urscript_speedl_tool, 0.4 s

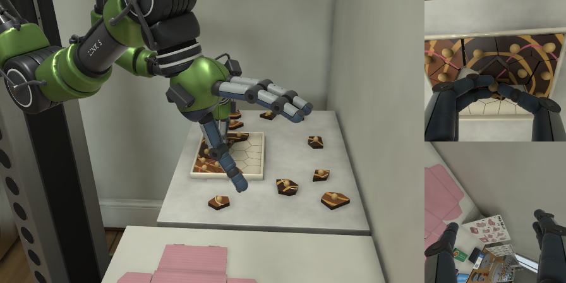R 53 270 483, 69 53 -49, 44 -85 -30, 126, tips 0 -75 146, 12 74 147, -12 74 147. L 4 643 1202, -1 100 -3, 26 3 97, 5, tips 0 12 129, 12 -11 130, -12 -11 131. Base. Camera 687, -2 47 88, 100 4 0

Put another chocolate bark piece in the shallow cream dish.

speedl(in_tool([0.000, 0.000, 0.000, 0.00, 0.00, 0.00]), a=5) # right
rq_move(0) # right
set_thumb([0.000, 0.000, 0.000]) # right
set_index([0.000, 0.000, 0.000]) # right
set_middle([0.000, 0.000, 0.000]) # right
speedl(in_tool([0.000, -0.001, 0.039, -0.03, -0.07, 0.05]), a=5) # left
rq_move(255) # left
set_thumb([0.000, 0.000, 0.000]) # left
set_index([0.000, 0.000, 0.000]) # left
set_middle([0.000, 0.000, 0.000]) # left
set_base([0.000, 0.000, 0.000])
